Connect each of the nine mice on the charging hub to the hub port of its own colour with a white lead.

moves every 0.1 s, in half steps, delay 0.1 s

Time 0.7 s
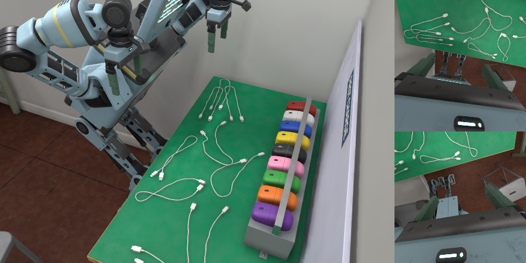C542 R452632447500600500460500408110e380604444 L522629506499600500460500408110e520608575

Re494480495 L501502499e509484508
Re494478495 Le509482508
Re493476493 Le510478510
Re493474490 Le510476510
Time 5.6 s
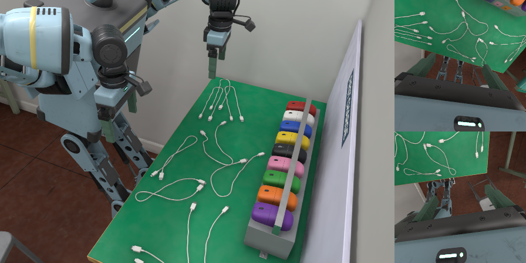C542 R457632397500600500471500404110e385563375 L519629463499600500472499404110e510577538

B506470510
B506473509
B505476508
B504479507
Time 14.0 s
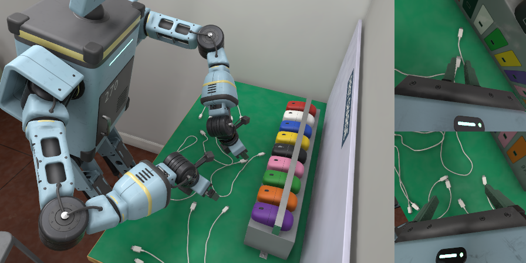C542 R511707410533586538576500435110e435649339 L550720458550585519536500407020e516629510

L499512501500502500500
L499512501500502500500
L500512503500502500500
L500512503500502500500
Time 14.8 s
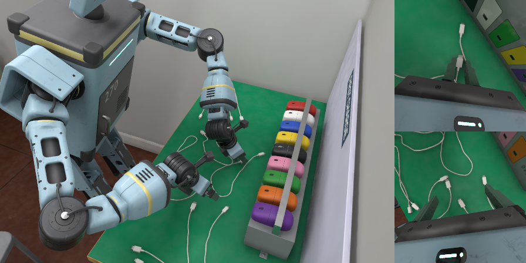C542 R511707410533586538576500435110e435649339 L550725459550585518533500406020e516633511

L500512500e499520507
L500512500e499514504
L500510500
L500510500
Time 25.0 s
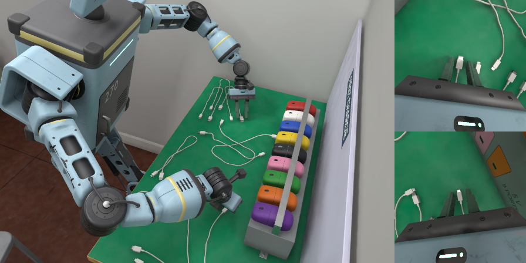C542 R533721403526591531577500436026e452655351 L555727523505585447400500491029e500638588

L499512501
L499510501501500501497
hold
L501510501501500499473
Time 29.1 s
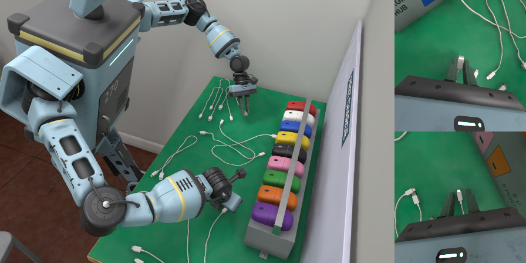C542 R533721403527591531577500436026e452656351 L560717520520585451407500463014e500629590

L526474475499464499500
L528476474500464500500
L529480472499464501500e518494478
L532484472499462499500
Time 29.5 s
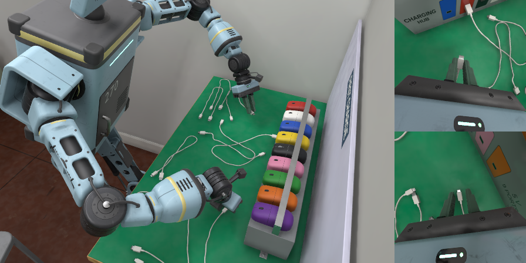C542 R533721403527591531577499436026e452656351 L565712515532584457420500441014e504624585

L533490474499462499500
L533488471499464499500
L532496472499464499500
L533500474497462497500
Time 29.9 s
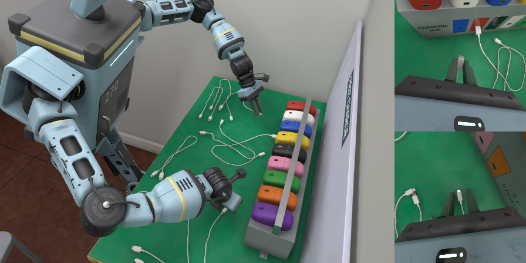C542 R533721403527591531577499436026e452656351 L572709508543584466438500422014e508626579

L535508472499462499500
L536516471499466499500
L539530471499478499500
L536542474500490500500e520524444
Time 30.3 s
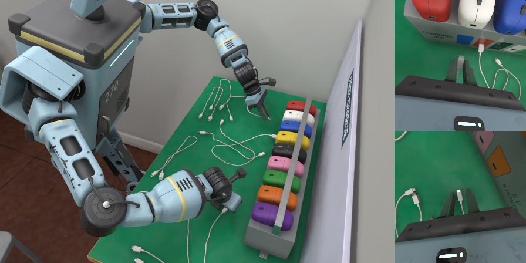C542 R533721403527591531577500436026e452656351 L580712502551583478460500408014e513631569

L525536482500496500500
L513524493
L504514498
hold
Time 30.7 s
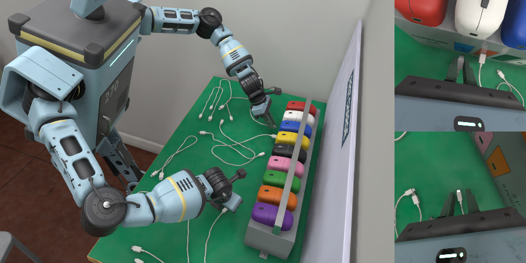C542 R533721403526591531577500436026e452656351 L584719499551583479463500407014e515634563

hold
hold
L504500501
L508498500
L511498497
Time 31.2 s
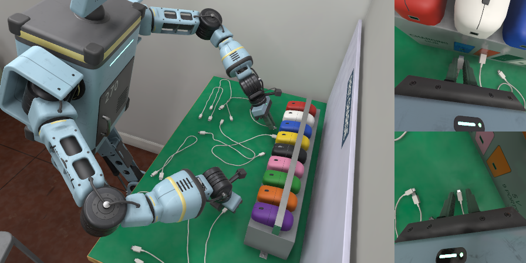C542 R533721403527591531577500436026e452656351 L585719499551583479462500407014e515634562

L511498494
L511500494
L514500494
L514500494
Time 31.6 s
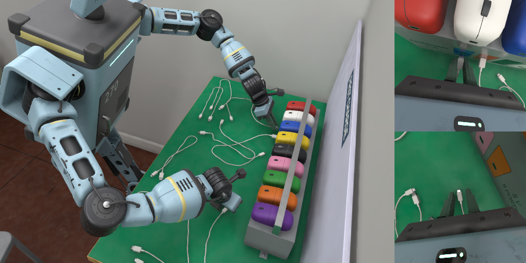C542 R533721403527591531577500436026e452656351 L588719498551583479462500407014e516635560

L515498495
L517498494
L520498491
L522498491
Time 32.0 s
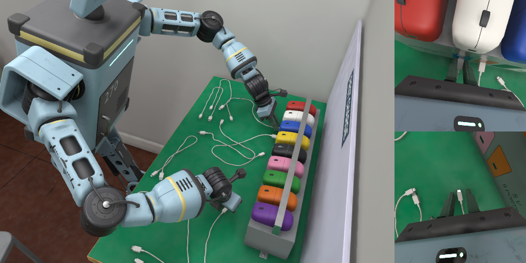C542 R533721403527591531577499436026e452656351 L590719497551584480463500407014e516635557

L522498491
L524498489
L521498492
L508498497
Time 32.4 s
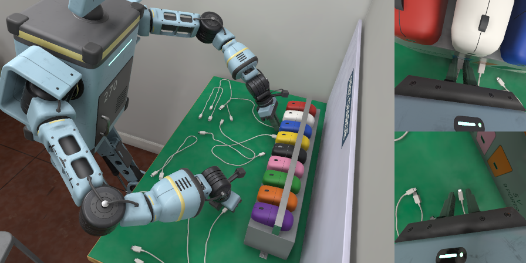C542 R533720403527591531577499436026e452656351 L590719497550584480462500407014e516635556

L494498503e498492514
L492498503
hold
hold
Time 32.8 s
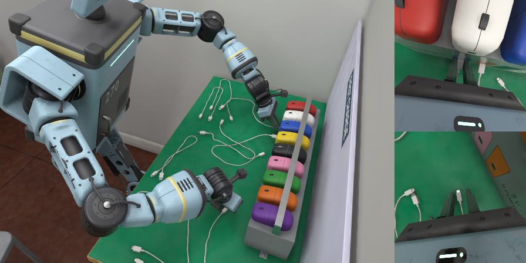C542 R534721403526591531577500436026e452655351 L590719497552583479462500407014e516635558

hold
R499500501500500500497
R497504500
R496508502500502500500
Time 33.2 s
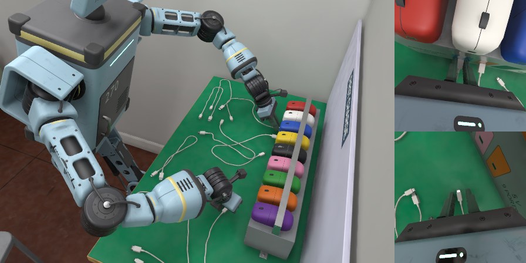C542 R533721403526591531577500436023e452656351 L590719497552583479462500407014e516635558

R496512502
R496512502
R496510502
R496510502500502500500
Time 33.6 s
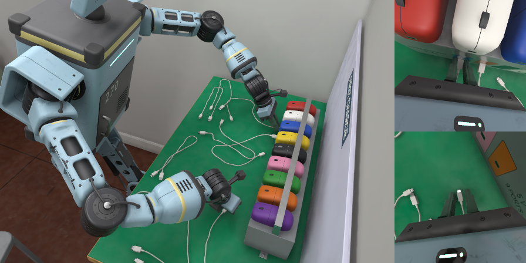C542 R533723403527591531576500435023e451657352 L590719497552583479462500407014e516635558

R496510502
R496512502
R497510500
R499510499
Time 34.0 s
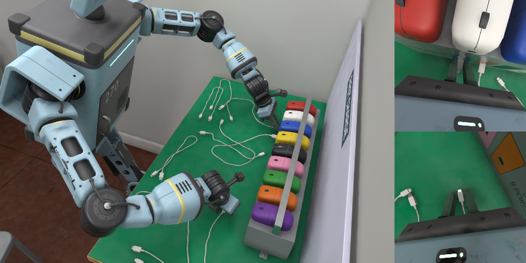C542 R532726404527591531576500435023e451658352 L590719497552583479462500407014e516635558

R499500501 L499498501500500500500
R500500500
R500500500 L500498500
hold
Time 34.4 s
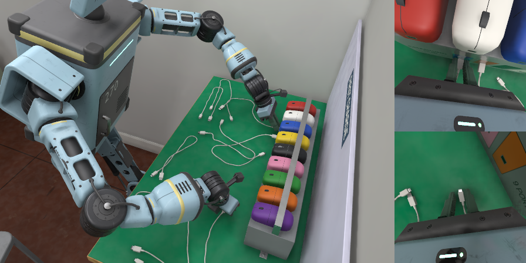C542 R532726404527591531576500435023e451658352 L590719497552583479462500407014e516635558

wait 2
R500500497
R496500493
R491500489
R491500492
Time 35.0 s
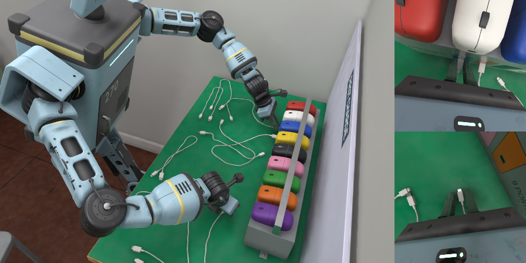C542 R532726403527591531576500435023e450658351 L590719497551583479462500407014e516635558

hold
hold
R500500500500500500477
hold
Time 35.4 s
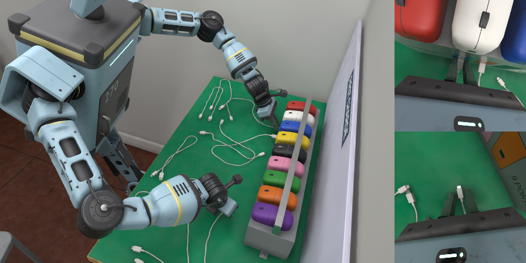C542 R531726402527591531576500435023e450658351 L590719497551583479462500407014e516635558

hold
hold
hold
hold
R500486500500504500500 L500498500500500500516
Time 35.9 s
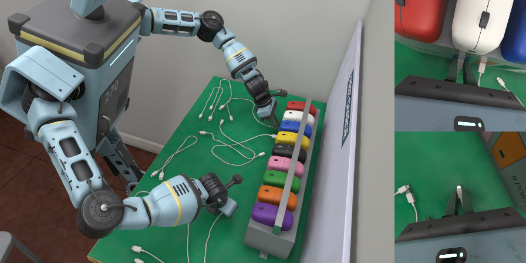C542 R531726402527591531576500435011e450658351 L590719497551583479462500407014e516635558

R500472500499510501500 L499496501500500500511
R501462496499520501500 L493486502
R501460493499530501500 L484474499500498500500
R501458493499536501500 L476458485500488500500
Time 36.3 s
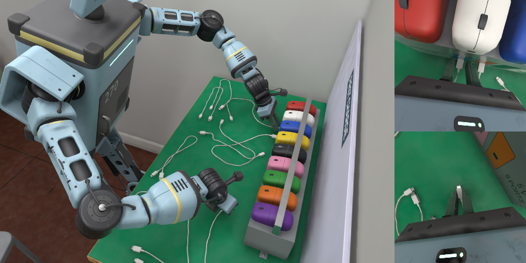C542 R531720401529592527568500427011e449655349 L589717498551583479463500407025e516633560

R500458492500536503500 L464454471502478504500
R500460489499538504500 L462462459502470507500
R501462487497538503500 L465480450500464508500e513488452
R503464489499538501500 L467494444500462508500e515496434
